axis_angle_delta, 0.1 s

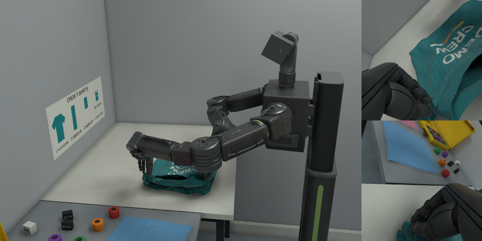R 322 232 88, 0 0 -100, 65 76 0, 0, tips 13 33 105, 19 43 106, 2 41 105, -11 39 102, -23 39 92. L 557 261 88, 0 -3 -100, -22 98 -3, 0, tips 12 -30 105, 17 -42 105, 4 -41 105, -11 -38 102, -23 -40 92. Base. Camera 11 1431 775, 31 -89 -34, -95 -32 -3

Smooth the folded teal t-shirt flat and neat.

right position: 0.0 -0.6 1.8; rotation: -0.04 0.05 1.00 1.4; gripper: 0.0; thumb: 0.2 1.6 -0.6; index: -0.3 -1.2 -0.5; middle: 0.1 -0.5 -0.2; ring: 0.0 0.0 0.0; little: 0.0 0.0 0.0
left position: 0.1 -0.5 1.8; thumb: 0.3 -1.8 -0.7; index: -0.1 1.0 -0.4; middle: 0.0 0.4 -0.2; ring: 0.0 0.0 0.0; little: 0.0 0.0 0.0
base: 0.0 0.0 0.0
